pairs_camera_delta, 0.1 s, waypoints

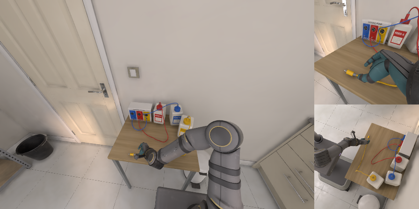R -119 298 666, -62 58 53, 9 -62 78, 17, tips 12 19 105, 13 60 105, 6 36 62. Base. Camera 700, 0 -78 -62

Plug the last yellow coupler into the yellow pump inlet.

position x=-32 y=+14 z=+13 rotation rx=+0.0 ry=+0.1 rz=+0.1 grip=-1 thumb thumb_x=+0 thumb_y=+0 thumb_z=+0 index index_x=+0 index_y=-1 index_z=+0 middle middle_x=+0 middle_y=+0 middle_z=+0 | base forward=+0 left=-1 turn_left=+0.0
